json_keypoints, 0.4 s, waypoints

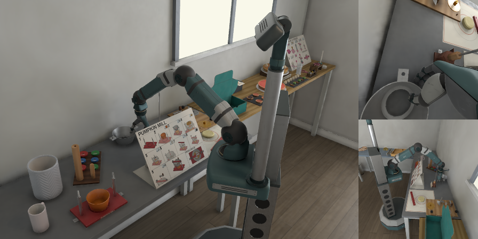R 623 -243 41, 54 26 -80, -72 -34 -60, 31, tips 15 24 124, 24 70 125, 6 70 125. Base. Camera 5 1279 1039, 20 -85 -48, -97 -24 2
{"arm": {"points": [557.8, -273.6, 137.1, 641.5, -233.9, 56.6, 604.6, -251.4, 25.8], "thumb": [15.4, 23.6, 124.1], "index": [23.6, 69.8, 125.1], "middle": [6.3, 69.7, 124.9]}, "base": [0.0, 0.0, 0.000]}

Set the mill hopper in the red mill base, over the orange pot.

{"arm": {"points": [558.0, -273.5, 137.0, 636.6, -236.3, 52.2, 610.1, -248.9, 30.1], "thumb": [15.5, 30.8, 124.0], "index": [23.6, 61.9, 125.1], "middle": [6.3, 61.7, 125.0]}}
